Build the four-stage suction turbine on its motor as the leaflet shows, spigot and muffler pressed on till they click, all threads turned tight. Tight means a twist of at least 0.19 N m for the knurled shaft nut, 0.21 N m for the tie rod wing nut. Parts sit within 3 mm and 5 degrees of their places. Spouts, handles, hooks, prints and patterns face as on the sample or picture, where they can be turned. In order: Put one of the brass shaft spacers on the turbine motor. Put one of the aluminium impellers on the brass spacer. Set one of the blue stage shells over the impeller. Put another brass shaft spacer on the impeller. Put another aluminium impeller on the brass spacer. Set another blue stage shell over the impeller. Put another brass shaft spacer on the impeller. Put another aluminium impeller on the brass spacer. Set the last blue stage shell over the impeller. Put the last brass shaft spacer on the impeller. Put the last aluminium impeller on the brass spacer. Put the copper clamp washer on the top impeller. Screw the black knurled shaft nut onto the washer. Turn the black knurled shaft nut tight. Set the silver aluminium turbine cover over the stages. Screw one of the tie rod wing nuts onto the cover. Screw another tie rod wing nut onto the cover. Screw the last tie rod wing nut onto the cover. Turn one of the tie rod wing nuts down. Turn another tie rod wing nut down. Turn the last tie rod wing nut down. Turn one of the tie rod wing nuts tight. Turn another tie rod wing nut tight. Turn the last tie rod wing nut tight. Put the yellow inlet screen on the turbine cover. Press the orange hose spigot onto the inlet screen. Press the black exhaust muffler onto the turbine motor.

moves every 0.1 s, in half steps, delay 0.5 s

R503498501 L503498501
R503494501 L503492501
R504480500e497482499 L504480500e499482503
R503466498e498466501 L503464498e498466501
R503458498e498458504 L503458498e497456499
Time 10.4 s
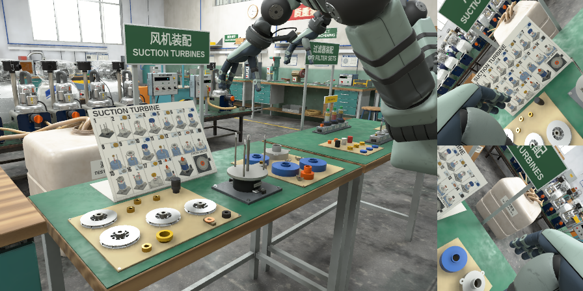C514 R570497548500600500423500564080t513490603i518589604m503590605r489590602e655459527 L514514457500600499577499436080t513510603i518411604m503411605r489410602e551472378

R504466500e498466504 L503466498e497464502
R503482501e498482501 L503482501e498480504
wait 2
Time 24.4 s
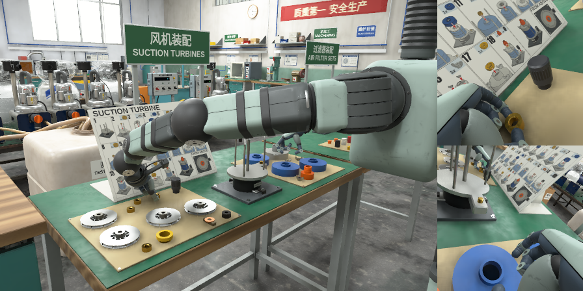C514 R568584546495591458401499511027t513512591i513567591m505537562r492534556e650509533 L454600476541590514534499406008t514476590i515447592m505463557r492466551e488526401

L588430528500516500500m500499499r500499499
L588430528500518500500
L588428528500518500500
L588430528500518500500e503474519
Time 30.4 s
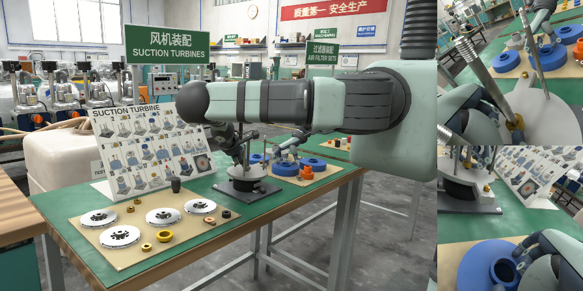C514 R564595542494591458401499511027t513512591i513567591m505537562r492534556e646514533 L525583499543590501501501400011t514478591i515445592m505462553r492464547e490518409

L479408478500502500500m500500504r500501504e502454480
L470434467500504500500r500501503e498464470
L457468455r500500502e495488463
L447496445
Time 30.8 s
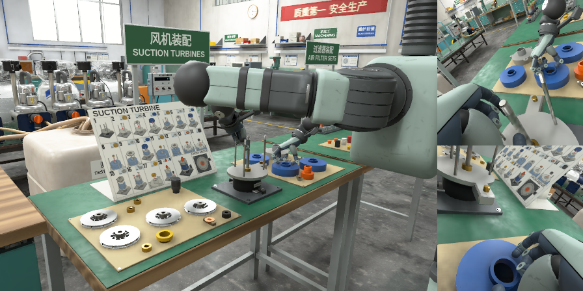C514 R564595542494591459401499511027t513512591i513567591m505537562r492534556e646513533 L524565499543590501500501400016t514481591i514441592m505463557r492465550e489508407

L440530441499502498500
L439554439500504500500
L441570442500504500500
L445576447500504500500
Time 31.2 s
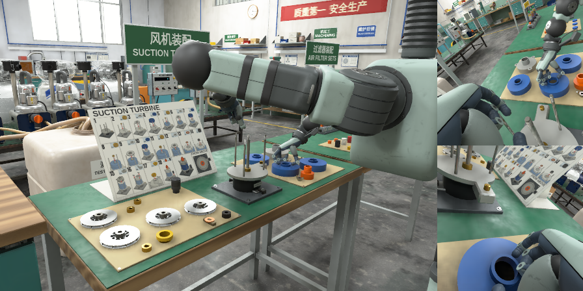C514 R564595542494591458401499511027t513512591i513567591m505537562r492534556e646514533 L520548495543590500498501400016t514481591i514441592m505464562r492466554e489499402

L449582448
L452584452498502501500
L452584452
L453582453500502500500
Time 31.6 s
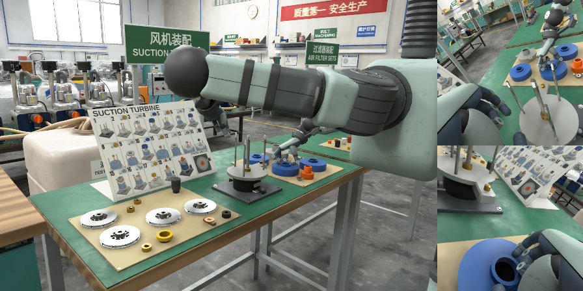C514 R564595542494591459401499511027t513512591i513567591m505537562r492534556e646514533 L507555483543590499496501400016t514481591i514441592m505464562r492466555e487502391

L459576456500502500500e499538493
L465562464
L477544475
L486526483
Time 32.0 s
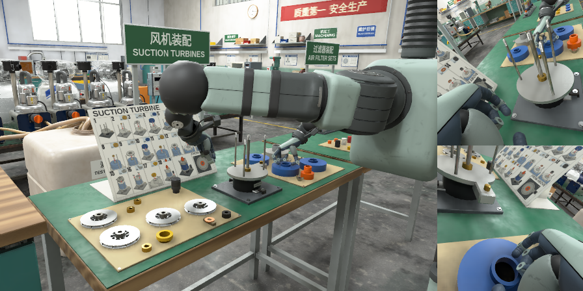C514 R564595542494591459401499511027t513512591i513567591m505537562r492534556e646514533 L496572473543590497494500400016t514481591i514441592m505464562r492466555e486508384

L495512491
hold
hold
hold
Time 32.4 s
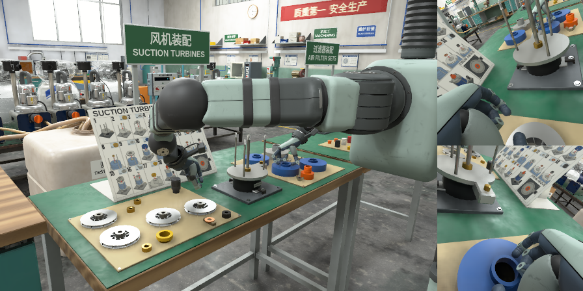C514 R564595542494591459401499511027t513512591i513567591m505537562r492534556e646515533 L488587464543590497493500400016t514481591i514441592m505464562r492466555e486515381

hold
L503498500
L504498502
L504498502
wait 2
L502498499
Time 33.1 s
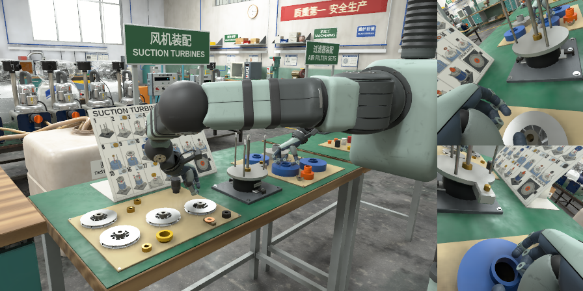C514 R564595542494591459401499511027t513512591i513567591m505537562r492534556e646514533 L487590463543590497494500400016t514481591i514441592m505464562r492466555e486516381

L503502497
L506510495
L508526491500498500500
L509540490
L509544490500498500500
L505536493
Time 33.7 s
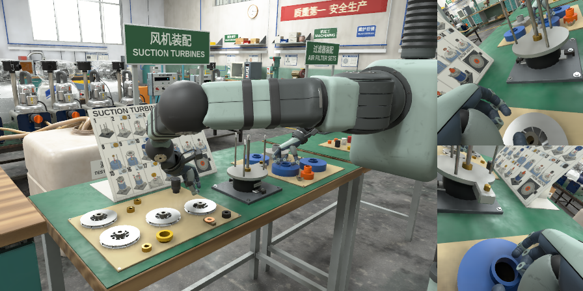C514 R564595542494591459401499511027t513512591i513567591m505537562r492534556e646514533 L487590464543590497493500400016t514481591i514441592m505464562r492466555e486516381

L503522497
L502508499
hold
hold
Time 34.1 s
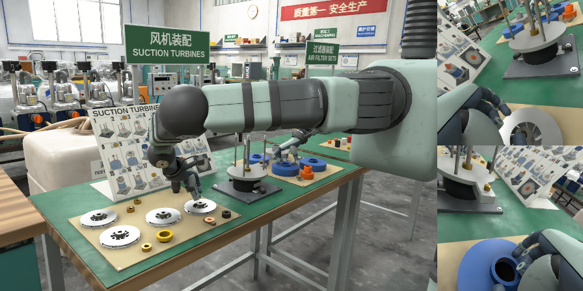C514 R564595542494591459401499511027t513512591i513567591m505537562r492534556e646514533 L488594462543590497494500400016t514481591i514441592m505464562r492466555e486519381

hold
Lt500498500i500502500
Lt500495500i501505500
Li501505500
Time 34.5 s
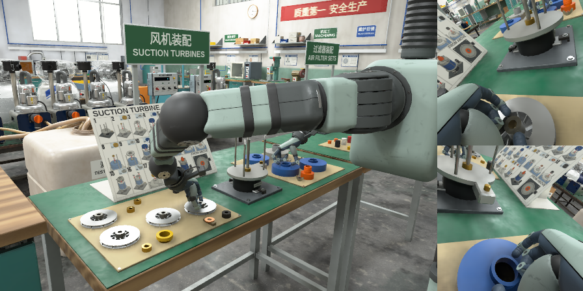C514 R564595542494591459401499511027t513512591i513567591m505537562r492534556e646514533 L489600462543590498495500400016t514481591i514441592m505464562r492466555e486521382

Lt500496500i501506500
Lt500499500
Lt500498499i500504498
Lt500493496i501508495m500500498r500500498
L502500499t501489495i502511493m500500497
Lr500500497
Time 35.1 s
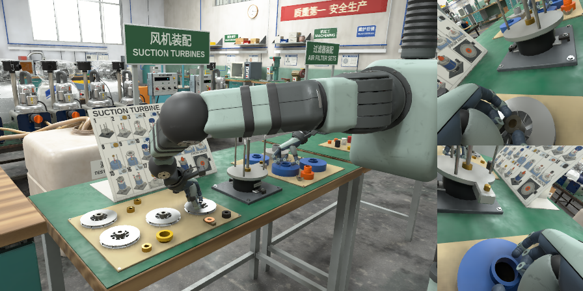C514 R564595542494591459401499511027t513512591i513567591m505537562r492534556e646514533 L489600462543590498495500400011t514478591i515444592m505464562r492466555e486521382

L502496499t501488495i502512494m500500497
L503486500m500500497r500500498
L504472502t501488495r500500498
L512450508m500500497r500500498
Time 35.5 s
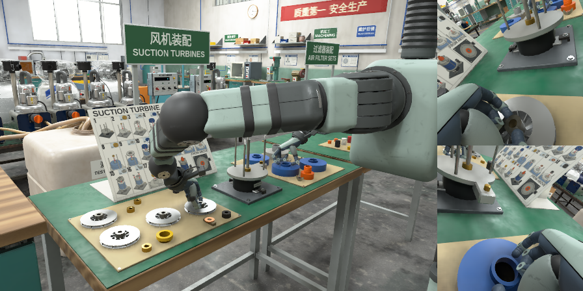C514 R564595542494591459401499511027t513512591i513567591m505537562r492534556e646514533 L489600462543590498495500400009t514477590i515447591m505464561r492466554e486521382

L520430517
L530410527500498500500m500500498r500500498
L537400535e499468506
L539398538500498500500m500499498r500499498
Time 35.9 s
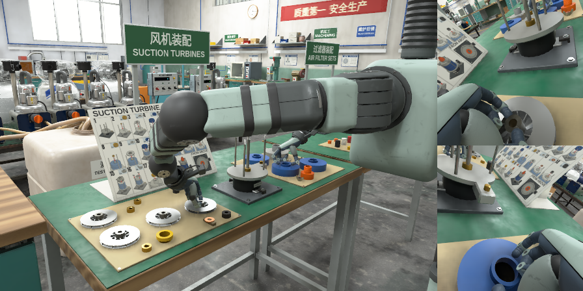C514 R564595542494591459401499511027t513512591i513567591m505537562r492534556e646514533 L489598462543590498495500400009t514476590i515447592m505463557r492466552e486520381

L542400538500498500500
L545400541500496500500
L547404544
L552412550502498499500r500499499
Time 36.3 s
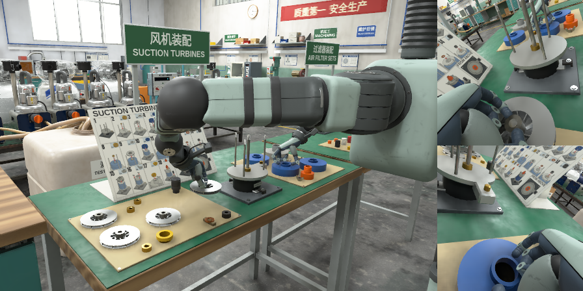C514 R564595542494591459401499511027t513512591i513567591m505537562r492534556e646514533 L493583466543590498496500400008t514476591i515447592m505463555r492466550e486515380

L559424558500498500500
L569444567500498500500e505478566
L574466574500498500500e509486576
L570490569e513494578
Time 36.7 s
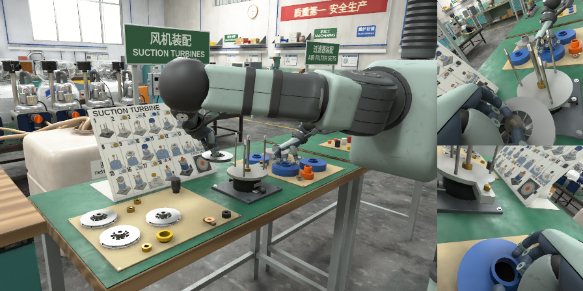C514 R564595542494591459401499511027t513512591i513567591m505537562r492534556e646515533 L502563475543590499498500400009t514476591i515447592m505462553r492465548e486507382

L561504561e514502569
L542512541503498500500
L522514521
L508508504
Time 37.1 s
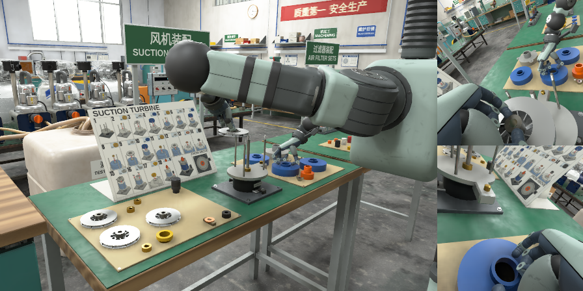C514 R564594542494591459401499511027t513512591i513567591m505537562r492534556e646514533 L514549488543590500499500400009t514476591i515447592m505462553r492464547e487500393

L502504499500500500500
hold
hold
hold
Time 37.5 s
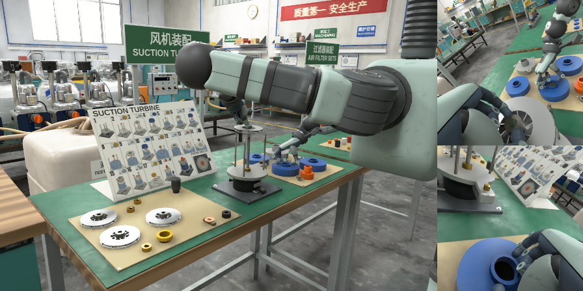C514 R564595543494591458401499511027t513512591i513567591m505537562r492534556e646514533 L525550500543590500500500400009t514476591i515447592m505462553r492464547e490499406

hold
L499498496
L498498494
hold
hold
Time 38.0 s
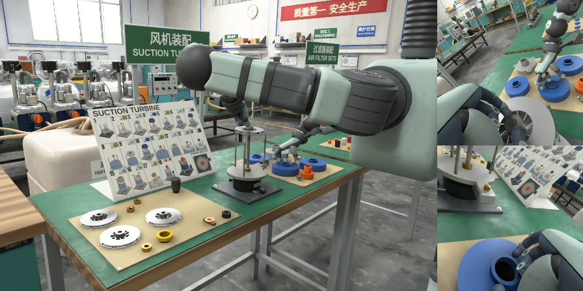C514 R564595542494591459401499511027t513512591i513567591m505537562r492534556e646514533 L526551500543590500500500400009t514476591i515447592m505462553r492464547e490500407

hold
L502500496499500498500
L502506496497502497500
L500510497497504497500
L499510498
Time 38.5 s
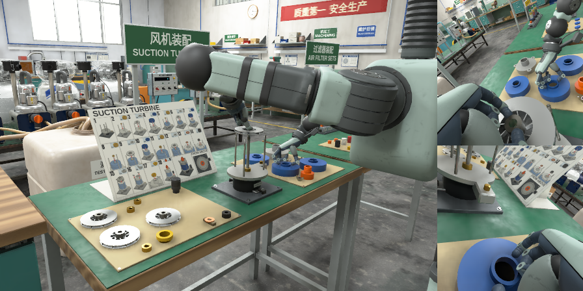C514 R564595542494591459401499511027t513512591i513567591m505537562r492534556e646514533 L525551500543590500500500400009t514476591i515447592m505462553r492464547e490500407

L500508497
L502508496
L502508496
hold
L500502497
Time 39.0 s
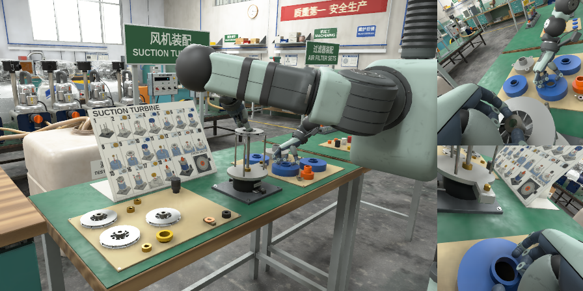C514 R564595542494591459401499511027t513512591i513567591m505537562r492534556e646514533 L525552500544590499499499400009t514476591i515447592m505462553r492464547e490501408

hold
hold
L500508497
L500520497
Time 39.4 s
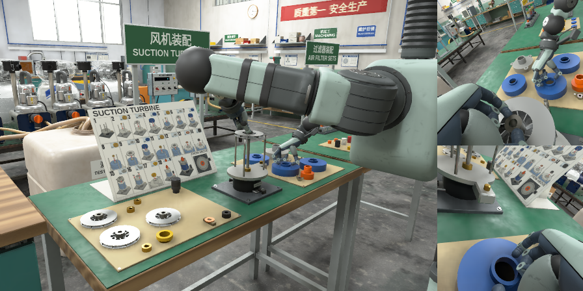C514 R564595542494591459401499511027t513512591i513567591m505537562r492534556e646514533 L525554500544590498499499400009t514476591i515447592m505462553r492464547e490502408

L500540497
L500556497500502500500
L500574497
L500584497502502499500
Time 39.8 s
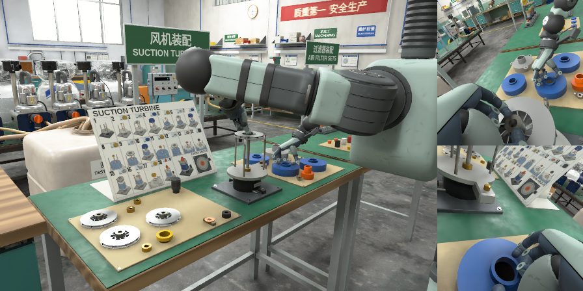C514 R564595542494591459401499511027t513512591i513567591m505537562r492534556e646514533 L525555500544590498498499400009t514476591i515447592m505462553r492464547e490502408

L500578497e498550510
L500560497e501540510
L500540497e502526509
L502524499e502516509
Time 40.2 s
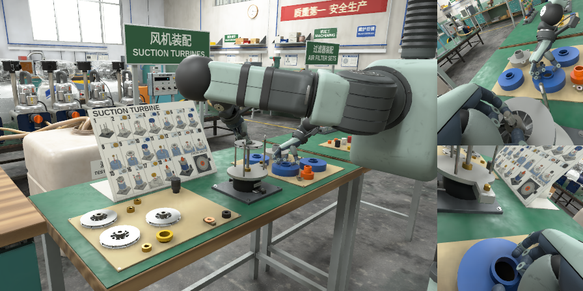C514 R564595542494591459401499511027t513512591i513567591m505537562r492534556e646514533 L525564499544590498498499400009t514476591i515447592m505462553r492464547e490506408

L502510499
hold
hold
Rt500502500i500498500 L500500497t501491496i502509496
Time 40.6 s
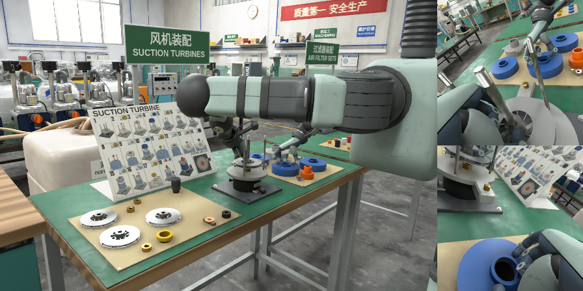C514 R564595542494591458401499511027t513512591i513567591m505537562r492534556e646514533 L525579499545589498497499400009t514476591i515447592m505462553r492464547e490514410

Rt500505500i500495500 Lt500497499i500503499
Lt500501500i500499500
Ri501495500 L500498497
Rt500499500i500499500 L500488497t500502500i500499500
Rt500502499i501495498m500500499r500500499 L500472497i500499500
Rt500507498i501491497m500500497r500500497 L500446497t499503500i499497500
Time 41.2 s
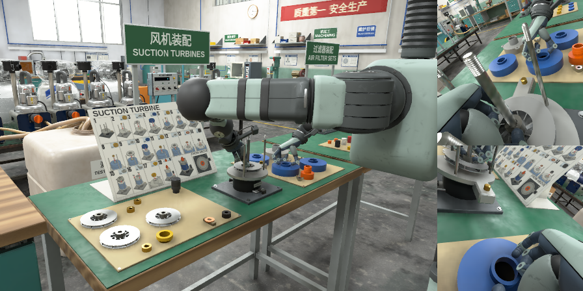C514 R564595542494591459401499511026t513513591i513566591m505537562r492534556e646514533 L526582500545589498497499400009t514476591i515447592m505462553r492464547e490516410

Rt501511497i502489495 L500424497i499495500m500501504r500501503
Ri502490497m500500497 L499402496500496500500t500502500m500500505r500502505
Rt502513497i502488496m500500497r500500498 L495392491500494500500i500498500m500500505r500502506e501452489
R500488497t501513497r500500498 L484396484500492500500m500500505r500501505
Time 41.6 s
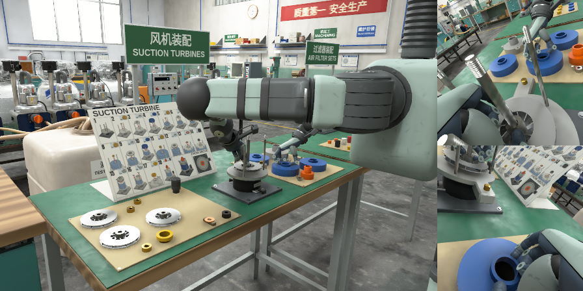C514 R564595542494591458401499511022t513515591i514562592m505537562r492534556e646514533 L525580500545589498497499400011t514478591i515445592m505462553r492464547e490516410

R498476494m500500497r500500498 L472410479500492500500m500500504
R490456488r500500498 L457438471500490500500m500501504r500500502
R482440478 L445468462500490500500m500500502
R470424467m500500498r500500498 L428500451500490500500r500500501
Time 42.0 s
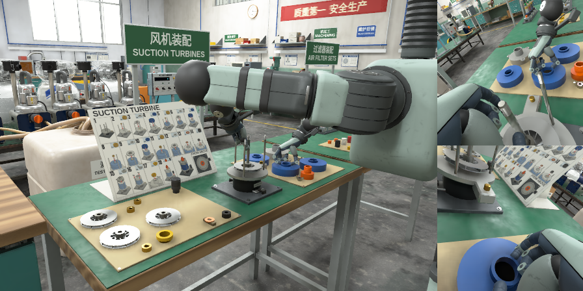C514 R564595542494591458401499511020t513516590i514561591m505537559r492534553e646514533 L525564499545589499499499400016t514481591i514441592m505463557r492466551e489508408

R461416457500498500500 L417520444501488502500
R458412452500496500500 L412538441501484502500
R456410451m500501498r500501499e480468498 L413548442500482500500e495532447
R456410451500498500500 L414552444500482500500e497532453
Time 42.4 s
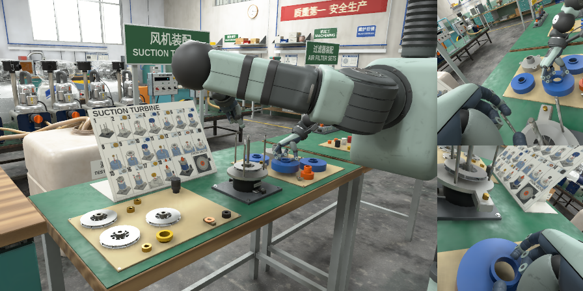C514 R563589541494591459401499511020t514516591i514561591m505537556r492534550e647512533 L518548495544590502506499400016t514481591i514440592m505463562r492466555e489499402

R458414452500498500500 L417554447500482503500e497532453
R463424458 L418554446500482503500
R469436463500498500500r500501499 L418556446500484500500
R480454475 L418558446500484500500
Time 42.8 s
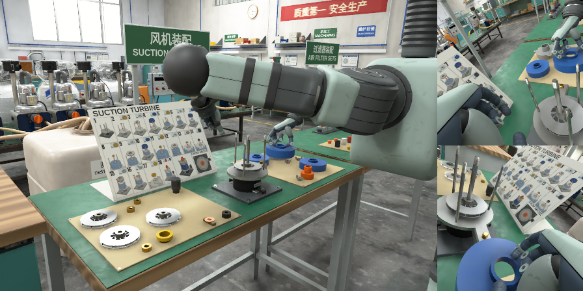C514 R555572533494591458401498510020t514516591i514561591m505537554r492534549e646504533 L501553485543590507515500401016t514481591i514440592m505463562r492466555e487501389

R487470485 L418556448501484502500
R496488493 L420556447500486503500
L421556449498488501500
L421556449500490500500
